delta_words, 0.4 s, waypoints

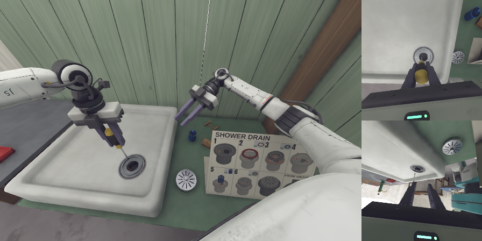R -2 352 388, -69 55 -47, 58 3 -82, 40. L -243 368 286, 4 100 2, 100 -4 9, 29. Base. Head -25 42. Camera 622, 0 67 74, 100 0 0

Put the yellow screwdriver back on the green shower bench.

R right 0 tipaway 0 L right 114 up 20 away 35 tipaway 7 ccw 15 tipright 16 close 29 B500500500 E501500
